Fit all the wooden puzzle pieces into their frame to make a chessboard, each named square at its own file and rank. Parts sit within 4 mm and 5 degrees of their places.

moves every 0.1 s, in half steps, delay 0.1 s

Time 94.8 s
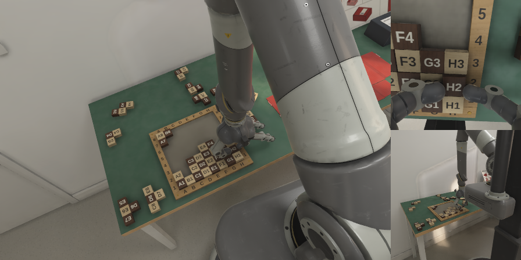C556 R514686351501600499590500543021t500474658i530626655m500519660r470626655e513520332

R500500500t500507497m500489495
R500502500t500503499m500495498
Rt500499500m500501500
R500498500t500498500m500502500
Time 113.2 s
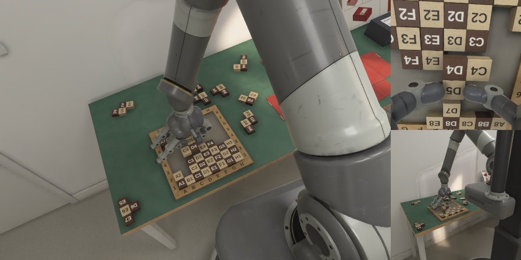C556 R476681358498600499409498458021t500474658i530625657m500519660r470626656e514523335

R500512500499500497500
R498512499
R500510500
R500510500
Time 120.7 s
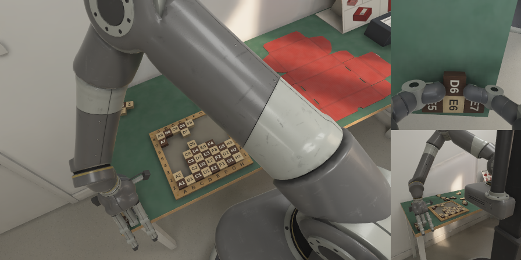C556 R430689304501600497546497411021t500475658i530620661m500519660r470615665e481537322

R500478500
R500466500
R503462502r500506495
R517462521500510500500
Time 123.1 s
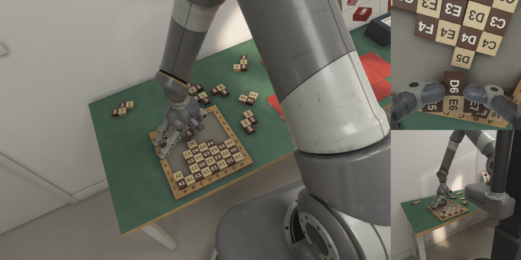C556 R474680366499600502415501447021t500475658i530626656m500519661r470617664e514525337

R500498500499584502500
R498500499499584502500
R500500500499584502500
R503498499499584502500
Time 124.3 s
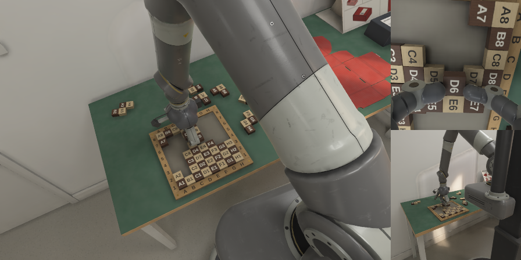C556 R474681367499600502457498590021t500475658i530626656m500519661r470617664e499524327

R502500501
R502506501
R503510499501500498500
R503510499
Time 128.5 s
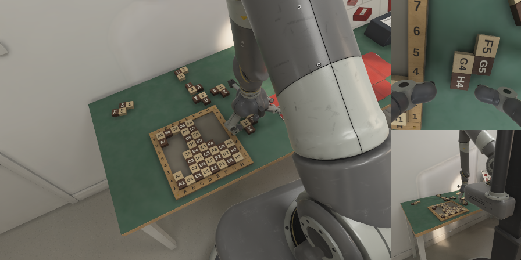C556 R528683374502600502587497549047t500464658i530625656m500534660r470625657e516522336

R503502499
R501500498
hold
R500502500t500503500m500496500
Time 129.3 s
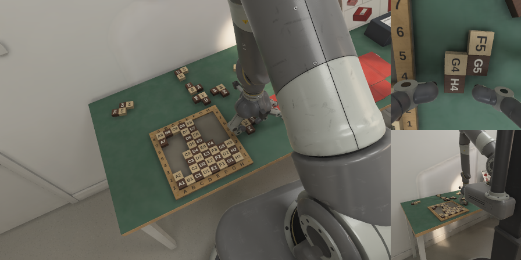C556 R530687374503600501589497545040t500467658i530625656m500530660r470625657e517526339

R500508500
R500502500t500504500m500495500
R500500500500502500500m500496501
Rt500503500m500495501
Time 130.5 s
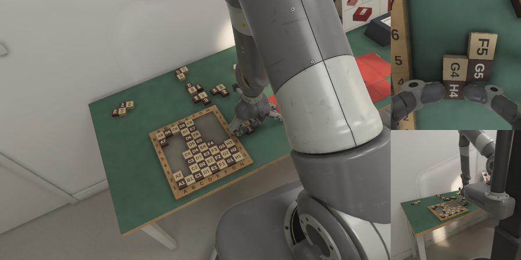C556 R530689374503600501590497544022t500474658i530622659m500519660r470622659e517528341

Rt500507498i500492506m500490496r500492506
Rt500507497i500493505m500489495r500493505
Rt500508497i500502498r500502498
hold
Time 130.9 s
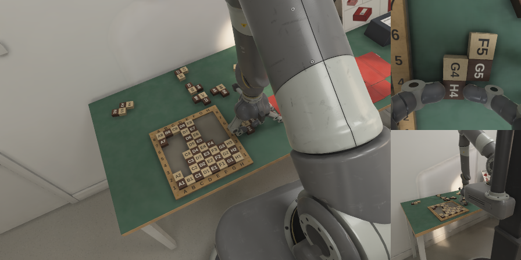C556 R530689374503600501590497544021t500475658i530613667m500519661r470613667e517528341

Ri500506495r500506495
Ri500506495r500506495
Ri500506495r500506495
Ri500506495r500506495
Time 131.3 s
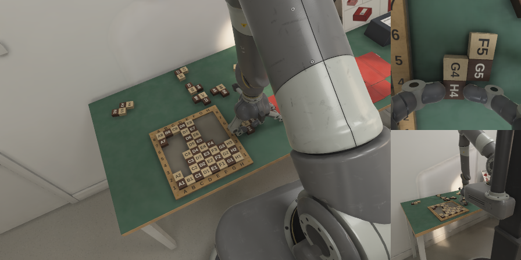C556 R530689374503600501590497544021t500475659i530619662m500519661r470618662e517528341

Ri500505496r500505496
hold
hold
hold
R500490500r500500499
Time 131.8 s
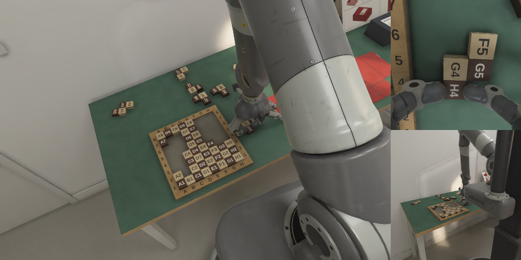C556 R530689374503600501590497544021t500475659i530626656m500519661r470626656e517528341

R500478500i500501499
R501468498r500502498
R497462498500498500500r500505495
R478458493500488500500r500505495
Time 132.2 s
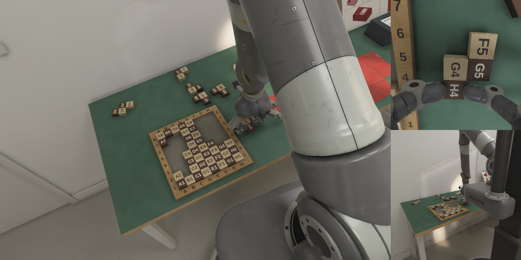C556 R530686374503600501590497544021t500475659i530626656m500519661r470622659e516524338

R459460485502478501500r500504496
R448472478502472501500
R443484477501470503500
R440498478499468502500
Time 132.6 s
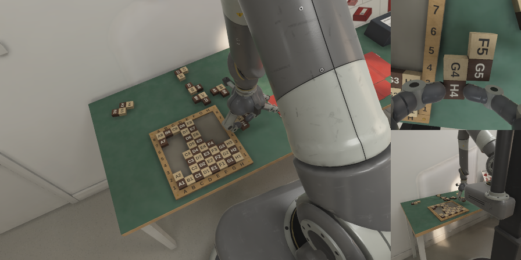C556 R522677371502600502582497557021t500475659i530626656m500519661r470624657e514518329

R442506479499470502500
R447510479501474503500
R458510484501472503500
R478508493500450500500
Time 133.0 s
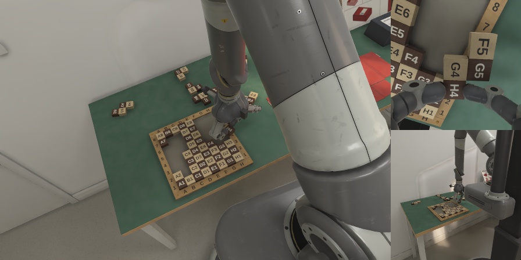C556 R509677366500600502567498574021t500475659i530626656m500519661r470625657e510517326

R494502498501428498500
R500500500500418500500
R503498499500416500500
R502498501501416498500
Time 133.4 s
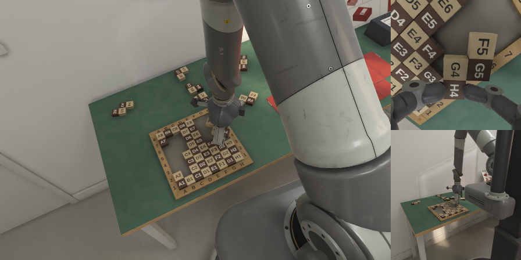C556 R506678365499600502523498597021t500475659i530626656m500519661r470625657e513517328

R500500500501420498500
R500506500500440500500
R502510501500464500500
R500508500500484500500
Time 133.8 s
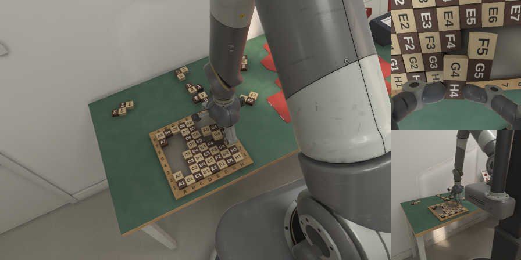C556 R506679365499600502465497594021t500475659i530626656m500519661r470625657e519517331

R498502499500496500500
hold
hold
hold
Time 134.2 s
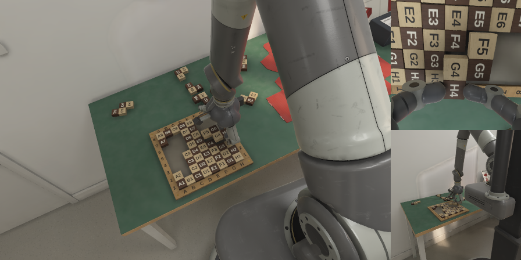C556 R506680365499600502458497591021t500475659i530626656m500519661r470625657e519518332

R500504500
R502510501501500498500
R502512501501498498500
R500510500
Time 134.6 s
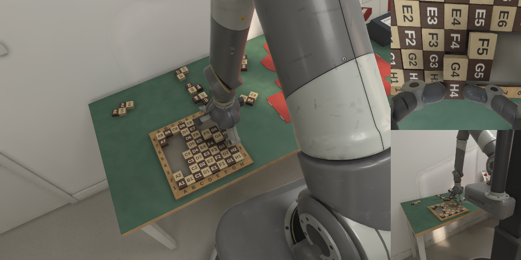C556 R506681365499600503457497590021t500475659i530626656m500519661r470625657e518519333

R502510501
R502510501
R500512500
R499512497
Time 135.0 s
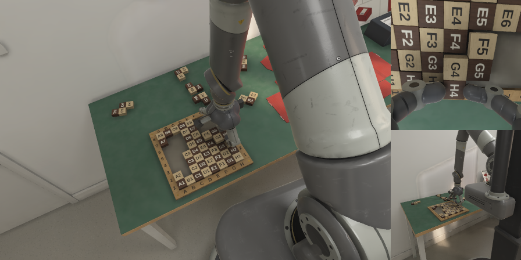C556 R506684366499600503457497590021t500475659i530626656m500519661r470625657e518520334

R499510497
R498506499
R500504500
hold
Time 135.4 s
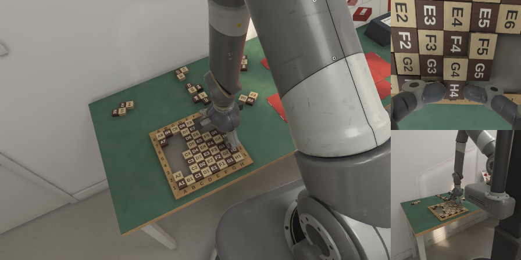C556 R506686365499600503457497590021t500475659i530626656m500519661r470625657e517522336

R501502498
hold
hold
Rm500489495
R500500500t500503499m500495498r500502498
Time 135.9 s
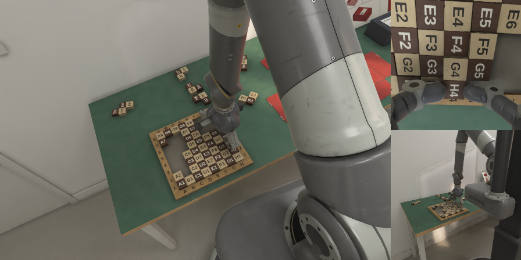C556 R506686365499600503457497590021t500475659i530626656m500519661r470625657e517522336

R500502500t500499500m500501500r500501500
Rt500498500m500502500
R500498500t500497500m500503500
R500484500t500494500i500499500m500508500r500501500
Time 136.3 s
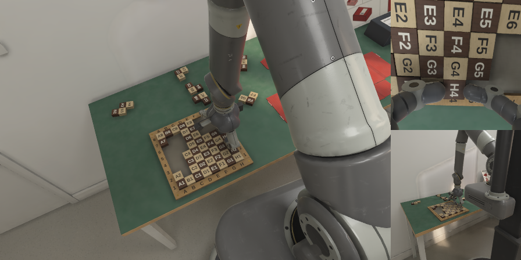C556 R506686365499600503457497590022t500474659i530626656m500520661r470624657e517523336

R502468501500498500500t500488500i500499501m500514499
R505466510500484500500t500491499m500512499
R511472524500468500500i500502498
R518480538500448500500t500498500
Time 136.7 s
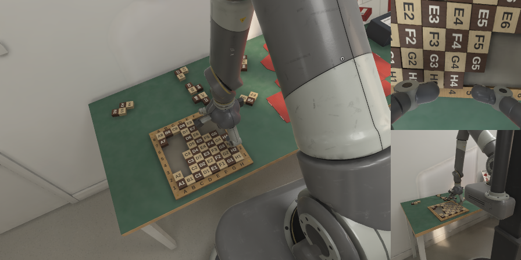C556 R507681366499600503452497588043t500466658i530624658m500532660r470625657e519519333

R524488547500434500500t500499500
R527496551498428499500i500502498
R527502551498428499500
R524502551499428502500
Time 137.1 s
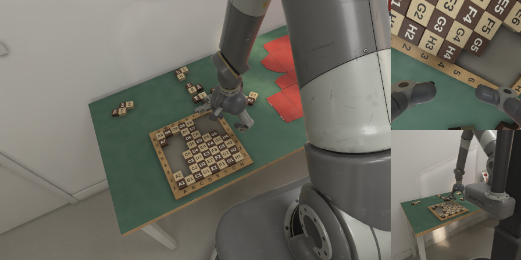C556 R511678376498600502417498556048t500463658i530623659m500535660r470624658e530519337

R526502552499428502500
R527502551500428500500
R525504550502428501500
R524502551502428501500
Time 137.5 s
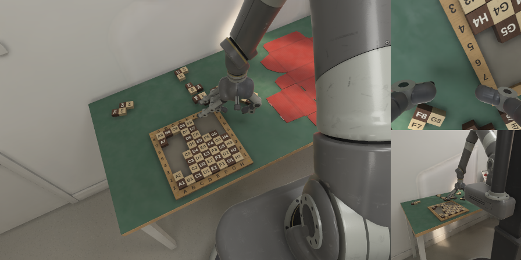C556 R517679387498600500400498502048t500463658i530623659m500535660r470624658e543524344

R526502552500428500500
R526504552500428500500
R524508551500430500500
R523512546500434500500
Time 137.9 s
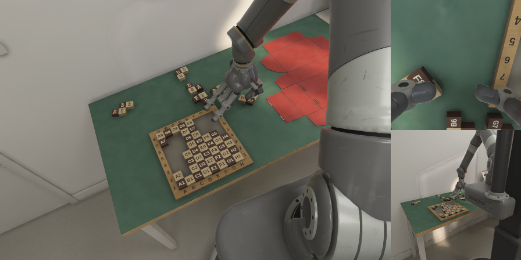C556 R523679399498600498415497447048t500463658i530623659m500535660r470624658e555531349

R520516542502440501500
R516520534502452501500
R511518524501466498500
R507510512501482498500
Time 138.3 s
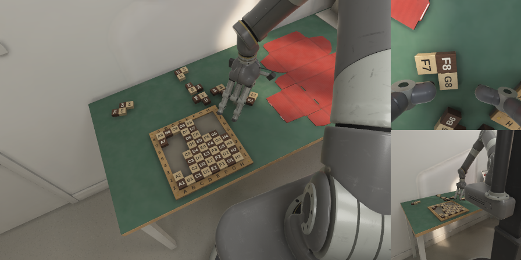C556 R527683408498600497447497415048t500463658i530623659m500535660r470624658e562540353

R501502503
hold
hold
R497512501500502500500t500504500i500502498m500496500
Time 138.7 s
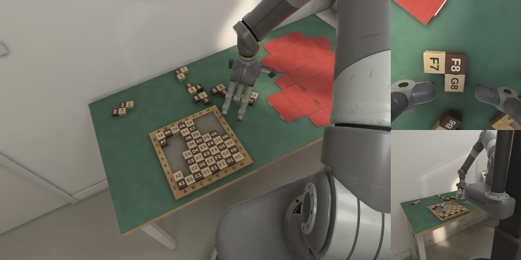C556 R528684410499600497455497411048t500463658i530623659m500535660r470624658e562542354

R497524501m500495500
R500524500502502501500m500495500
R500516500t500506500m500495500
R501510498t500506500m500495500
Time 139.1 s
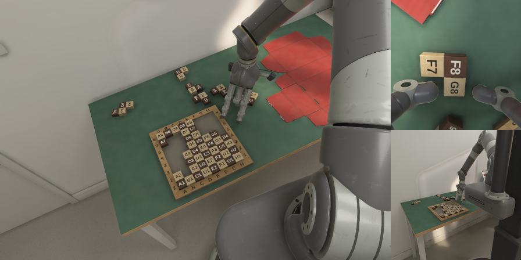C556 R527688410499600498453497412041t500466658i530622660m500530660r470624658e562544356

Rm500495500
Rt500503500m500495500
Rt500503500m500495500
Rt500503500m500495500
